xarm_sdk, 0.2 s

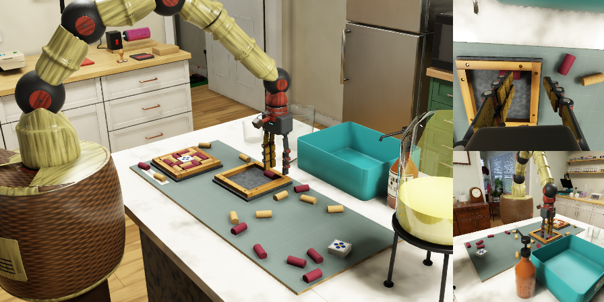R 540 -441 76, -1 0 -100, -30 -95 0, 56. Base. Camera -879 -1191 832, 76 51 -40, 54 -84 -5
arm.set_servo_cartesian([539.8, -441.1, 76.4, -180.0, 0.3, -17.4])
arm.set_gripper_position(363)
base.move(0.0, 0.0, 0.0)

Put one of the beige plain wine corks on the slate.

arm.set_servo_cartesian([515.7, -495.8, 78.2, -179.9, 0.4, -12.4])
base.move(0.0, -0.1, 0.0)
